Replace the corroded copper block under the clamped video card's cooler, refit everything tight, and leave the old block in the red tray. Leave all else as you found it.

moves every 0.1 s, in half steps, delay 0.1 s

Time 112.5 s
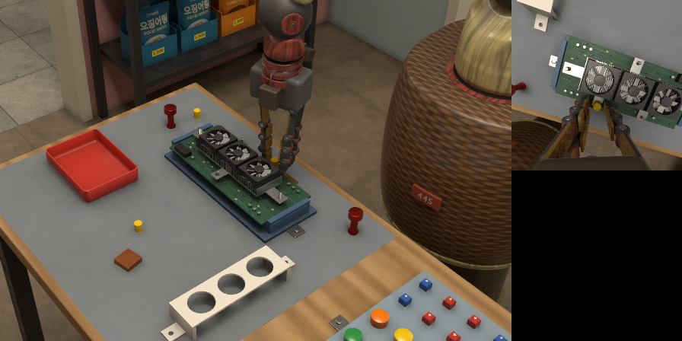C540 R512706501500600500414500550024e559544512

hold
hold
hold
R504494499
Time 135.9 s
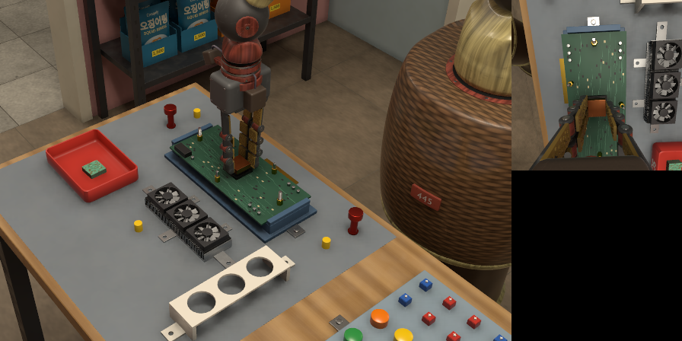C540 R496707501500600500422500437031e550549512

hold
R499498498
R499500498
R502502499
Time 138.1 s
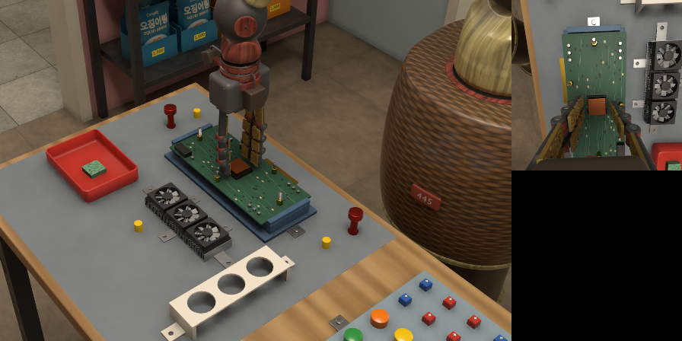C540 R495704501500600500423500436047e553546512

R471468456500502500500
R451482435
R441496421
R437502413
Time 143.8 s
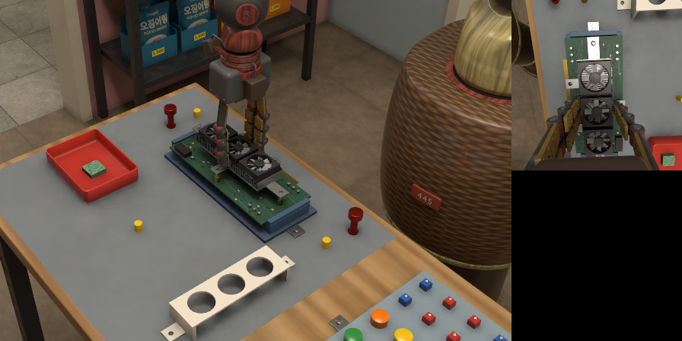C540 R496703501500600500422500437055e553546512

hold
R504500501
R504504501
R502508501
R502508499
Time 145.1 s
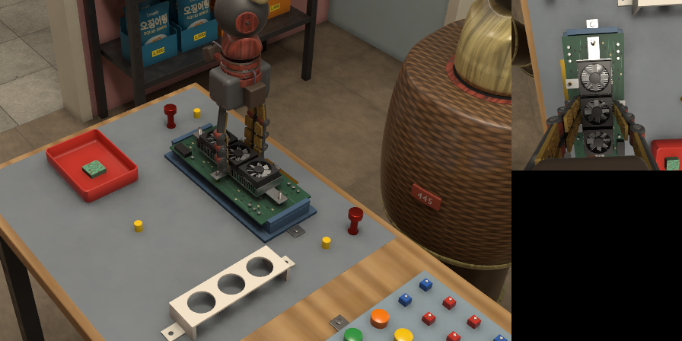C540 R496706501500600500422500438055e551548512

hold
hold
R502496499
hold
R502478499
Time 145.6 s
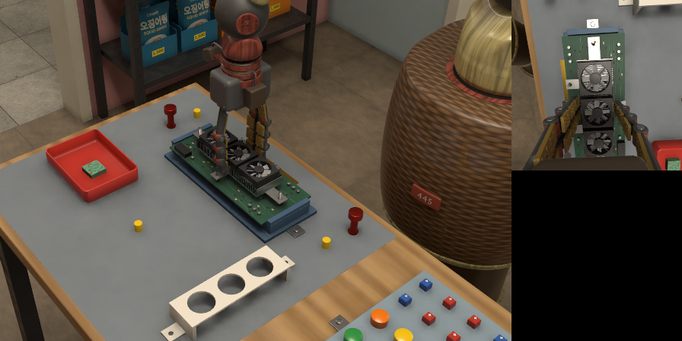C540 R496706501500600500422500438061e551548512

R502446501
R509428494500508500465
R523440479500526500500
R545464459500544500500
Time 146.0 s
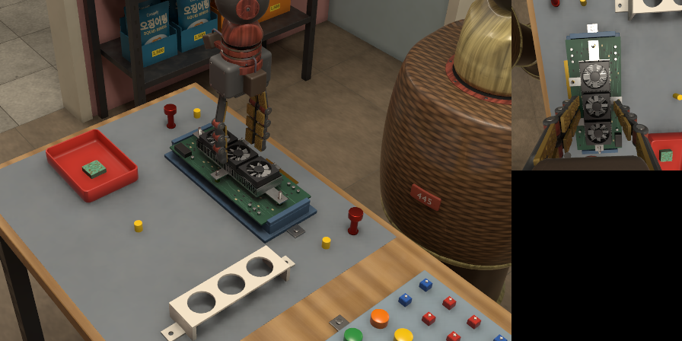C540 R497696500500600500419500441061e558542512

R562482440500556500500
R574492428498560499500
R579496425498562499500
R580498422498564499500
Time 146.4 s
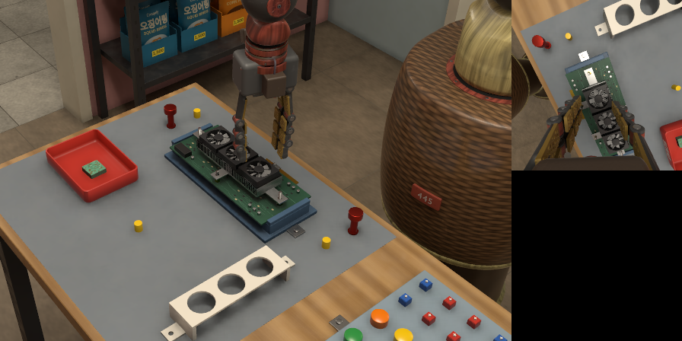C540 R507693490500600501404500470051e565539509

R582498422498564499500
R581506424498562499500
R578516427498562499500
R566534438498560499500
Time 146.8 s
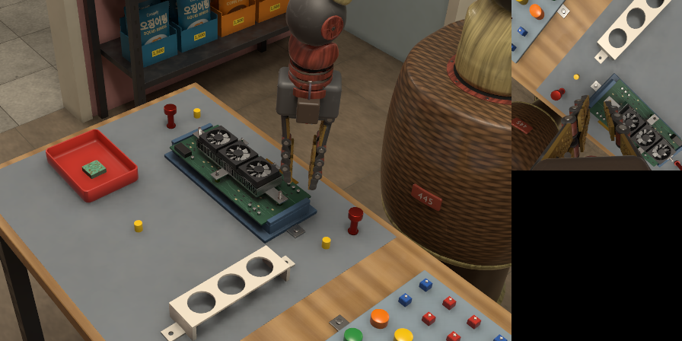C540 R522694474499600501401499514026e573537503

R546550454498554499500
R524564475498540499500
R510572491
R502560501
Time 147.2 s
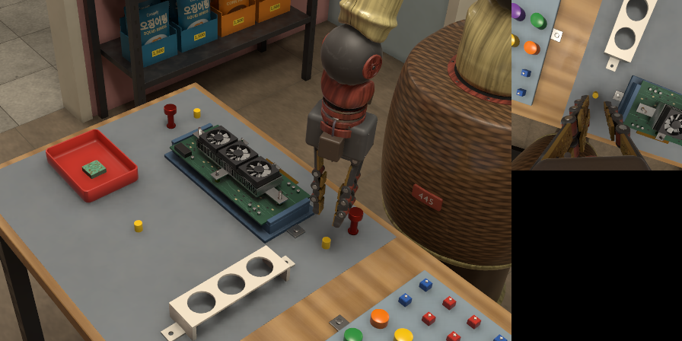C540 R532705464500600501413499550026e569544492

R501530504
R499504502498500501500
hold
hold
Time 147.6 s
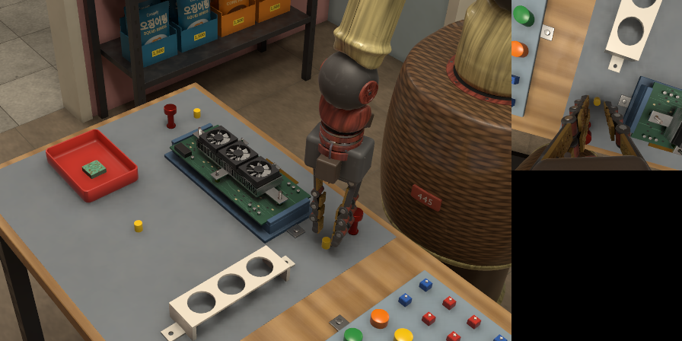C540 R532711464500600500414500550026e567546490

hold
hold
R499498502
hold
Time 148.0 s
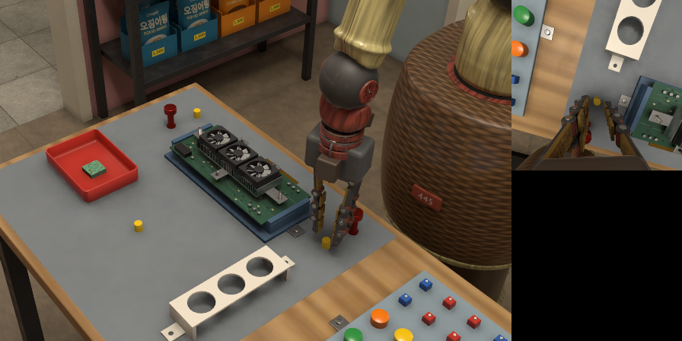C540 R532711464500600500414500551026e567547490

R499498504
hold
R501498502
hold
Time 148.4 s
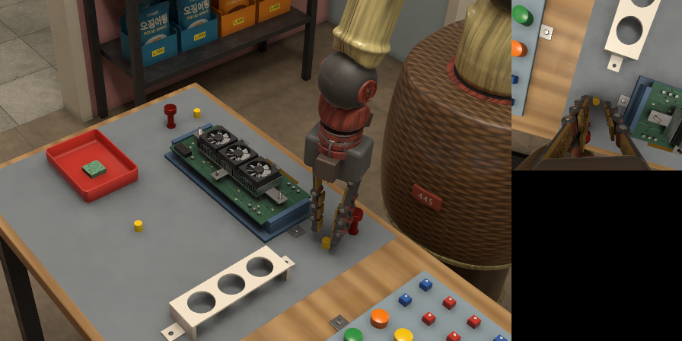C540 R532712464500600500414500551026e566547490

R501500502
R501514502
R502528501
R502530501
R500518500
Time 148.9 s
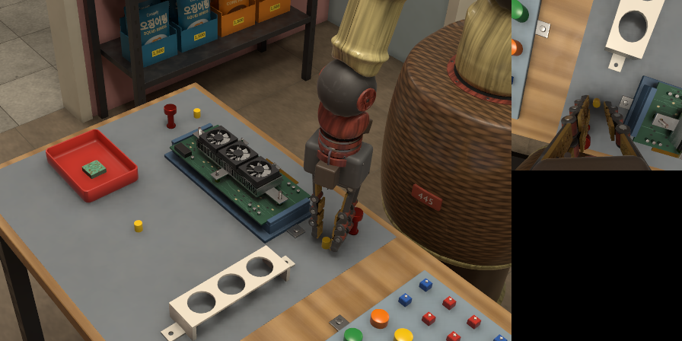C540 R532716464500600500414500551026e564550488

R501506502
hold
hold
R501498502500500500474
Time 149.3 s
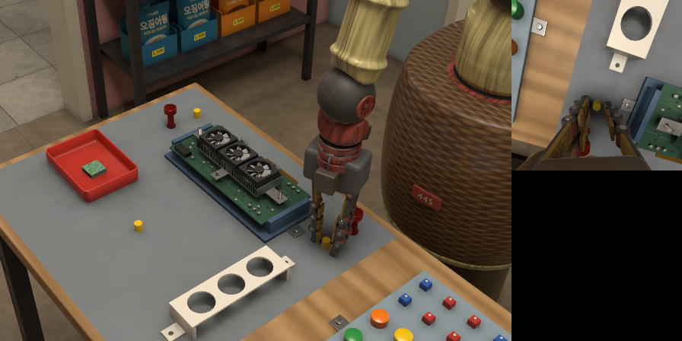C540 R532718464500600500414500551026e563551488

hold
hold
hold
hold
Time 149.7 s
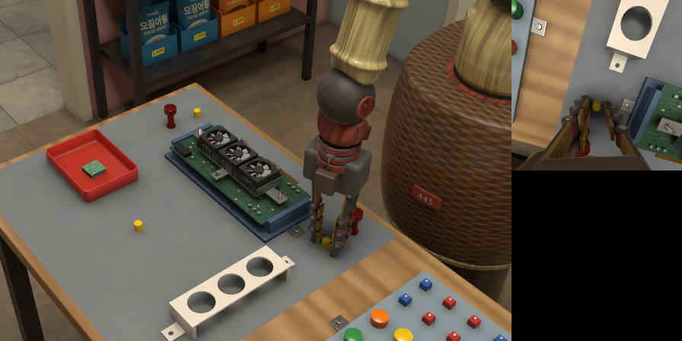C540 R532718464500600500414500551026e563551487

hold
hold
hold
hold
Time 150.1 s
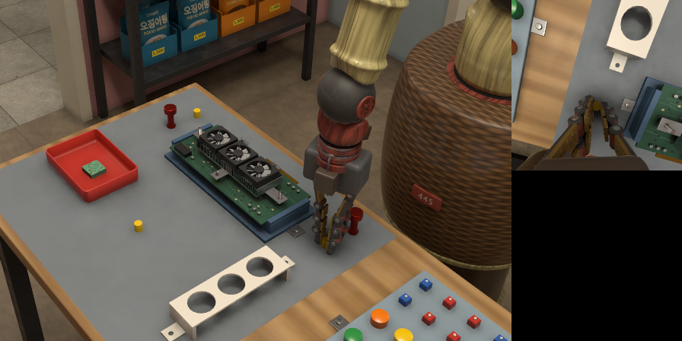C540 R532718464500600500414500550013e563551487

hold
hold
hold
R501476502
R499450504
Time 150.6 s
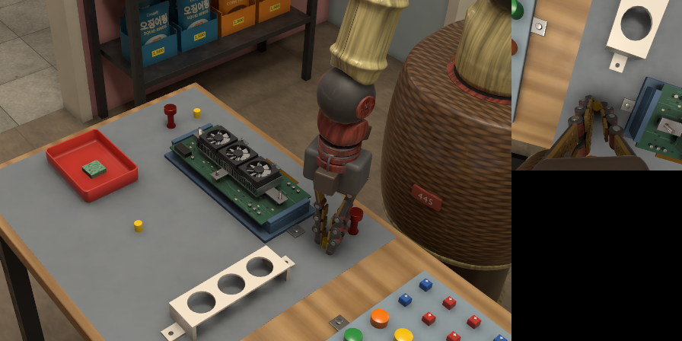C540 R532718464500600500414500551012e564550488

R493420512
R486406526
R474408551
R460424575
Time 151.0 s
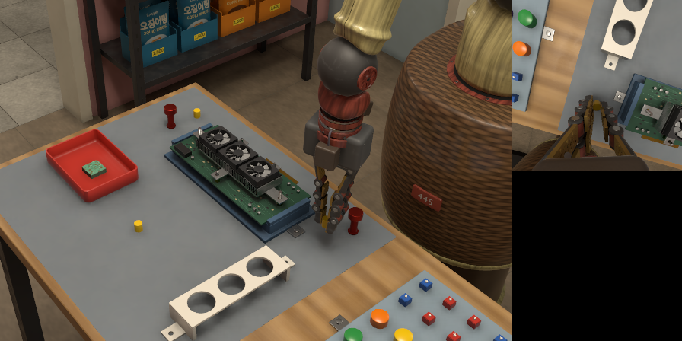C540 R531704466500600500414500550012e570542495

R449448593
R442468601
R441486603
R442498601
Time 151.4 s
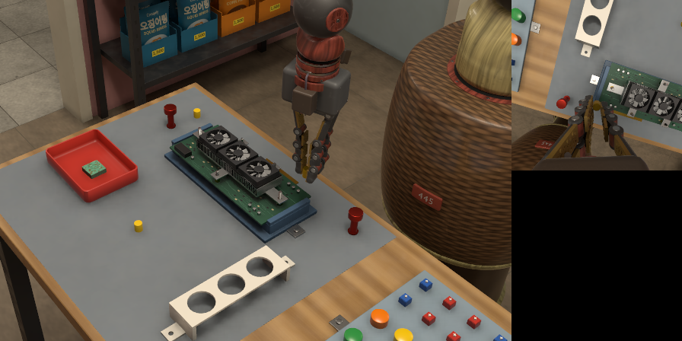C540 R522693482501600499414501550012e574536507

R455512585
R467526563
R482544534
R495554514
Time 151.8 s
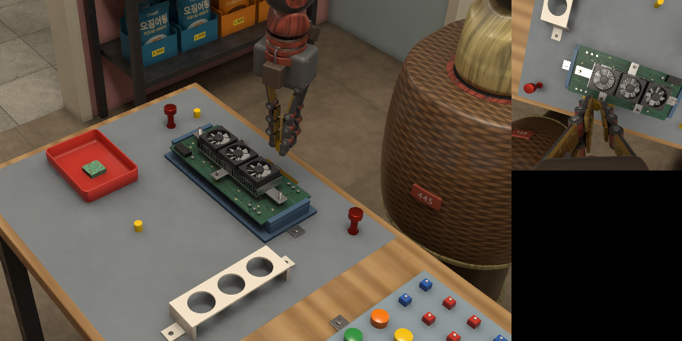C540 R513695499501600499414501551012e567538513

R503542503
hold
hold
hold
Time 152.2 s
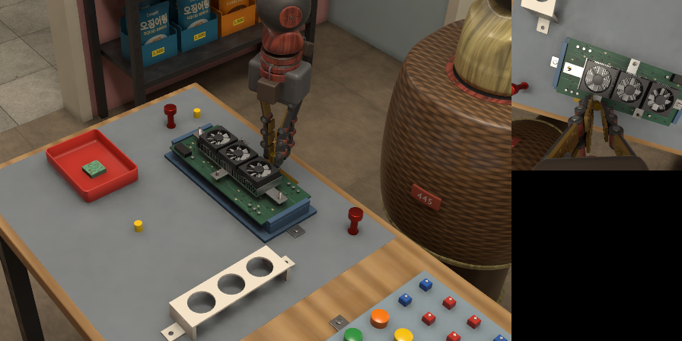C540 R511703501500600500414500550012e561542512

hold
hold
R502498499
R504496499
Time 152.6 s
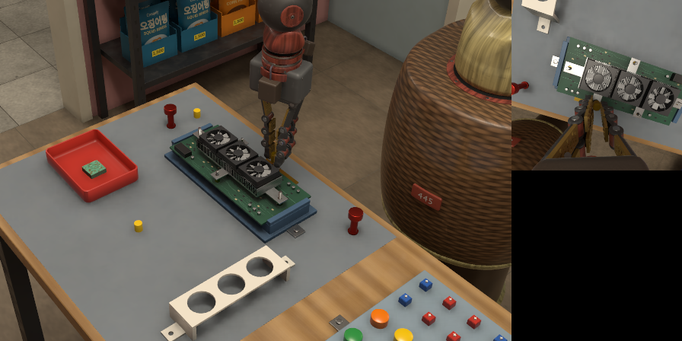C540 R512703501500600500414500551012e561542512

hold
hold
hold
R502500501
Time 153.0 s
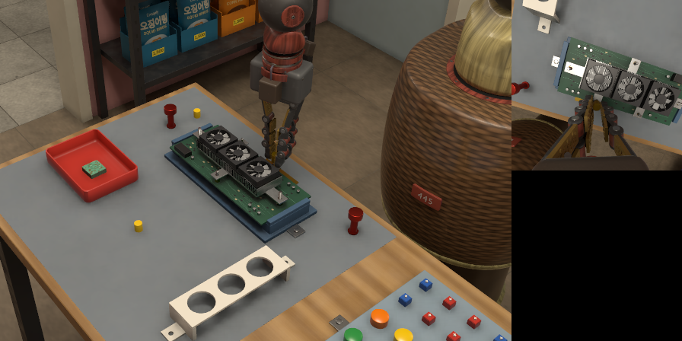C540 R512703501500600500414500550012e561542512

hold
R502504501
R502506499
R502510499
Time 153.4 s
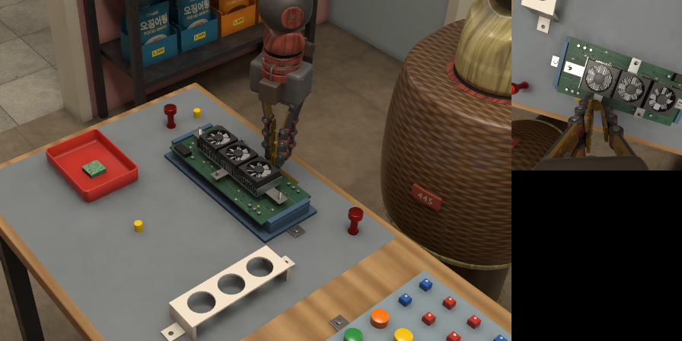C540 R512704501500600500414500550012e561542512

R502510499
R502506501
R502500501
hold
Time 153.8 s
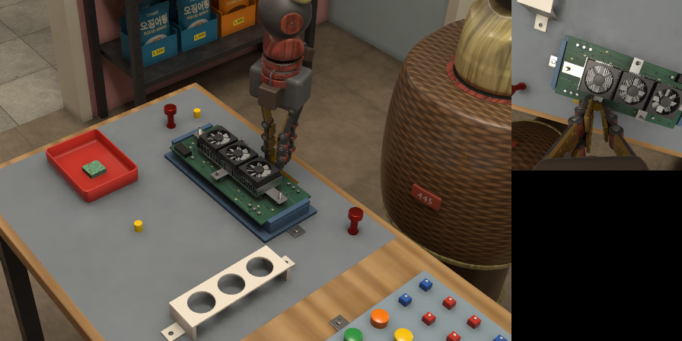C540 R512706501500600500414500550012e559543512

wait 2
R502502501
R502506501
R502510501
R502514501
R502516501
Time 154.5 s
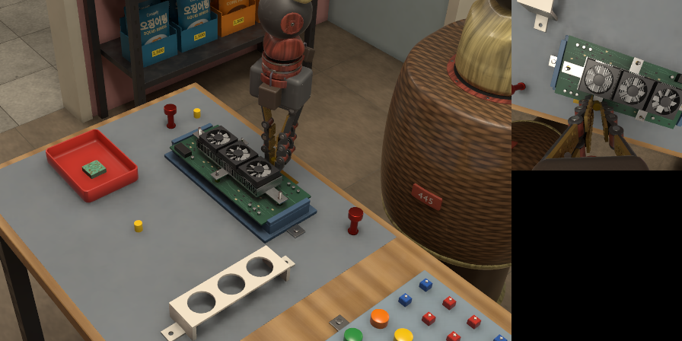C540 R512706501500600500414500550012e559544512

R502518501
hold
hold
R502510501
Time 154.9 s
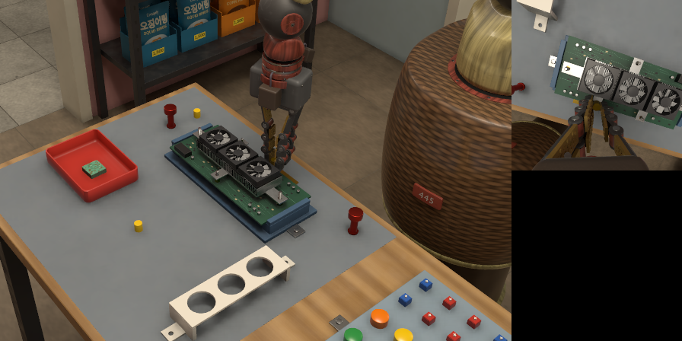C540 R512706501500600500414500550012e558544512

R504504501
R504498501
R502494501
hold
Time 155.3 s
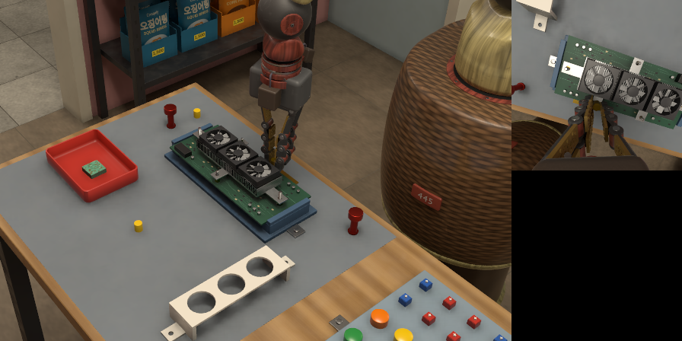C540 R512706501500600500414500550012e559544512

hold
R502494501501500502514
hold
hold
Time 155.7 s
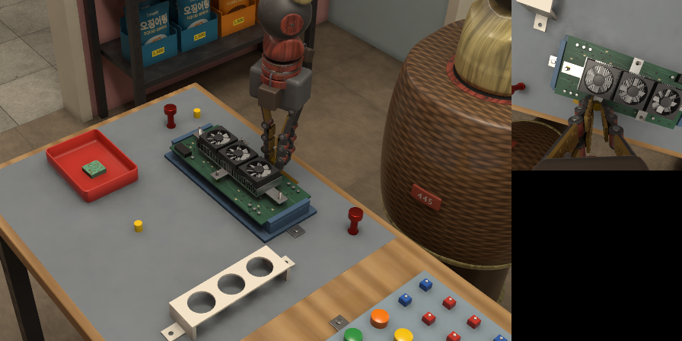C540 R512706501500600500414500550012e559544512

hold
hold
hold
hold
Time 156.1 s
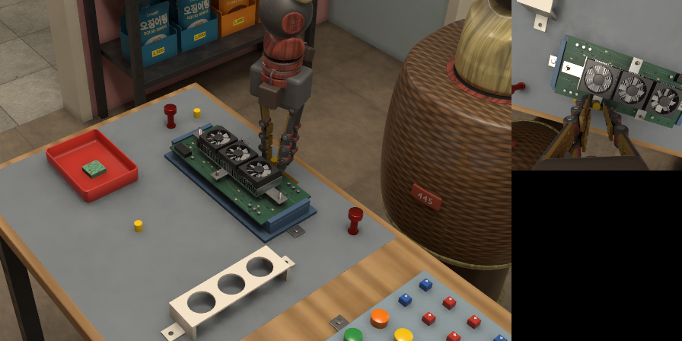C540 R512705501500600500414500550026e560543512

hold
R502492499
R504464501
R501436504
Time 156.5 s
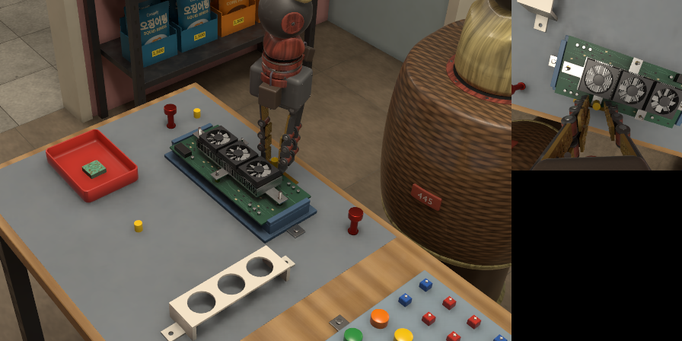C540 R512705501500600500414500550026e560543512

R490434517
R478456535
R460478559
R444490577
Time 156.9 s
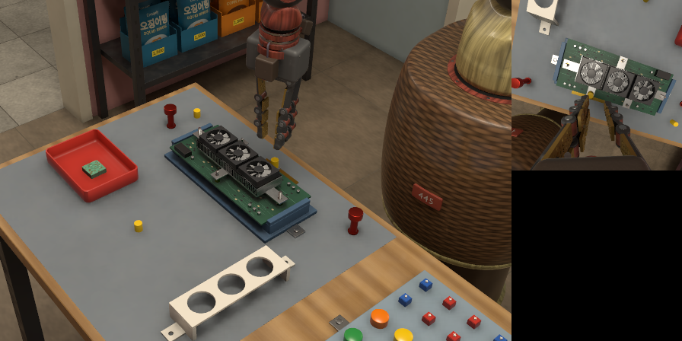C540 R508694507500600500414500550026e565538517

R435494590
R436496594
R436498594
R438498593
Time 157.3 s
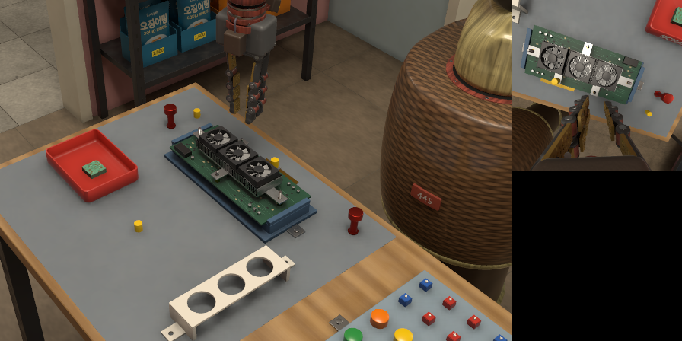C540 R496694523500600499414501550026e560540523

R436498592
R436502592
R439514589
R444528584
